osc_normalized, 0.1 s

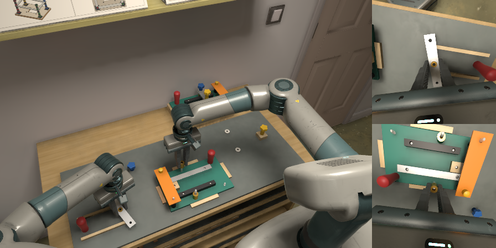R 587 29 77, 0 0 -100, 0 100 0, 19. L 515 304 36, 0 0 -100, -31 95 0, 27. Base. Camera -33 321 1014, 62 -30 -72, -41 -91 3

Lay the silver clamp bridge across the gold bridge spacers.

[-0.001, 0.005, -0.049, 0.000, 0.000, 0.000, 0.78, 0.000, 0.000, 0.000, 0.000, 0.000, 0.000, 0.69, 0.000, 0.000, 0.000]
